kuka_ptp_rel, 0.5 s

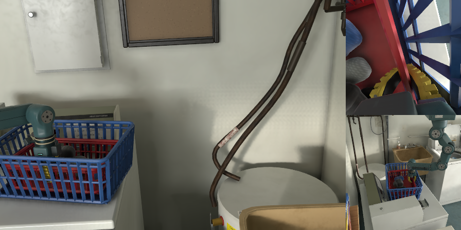R joints -68 -43 40 86 -2 -85 64, 133 152 325, 1 -6 -100, 7 -100 6, 5. Torso joints 598. Base. Camera 875 -814 968, -27 90 -36, 96 27 -6

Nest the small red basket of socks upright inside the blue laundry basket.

PTP_REL {A1 -0.63, A2 1.50, A3 -0.72, A4 -2.00, A5 -0.33, A6 0.38, A7 0.77}
GRIP(0.2)
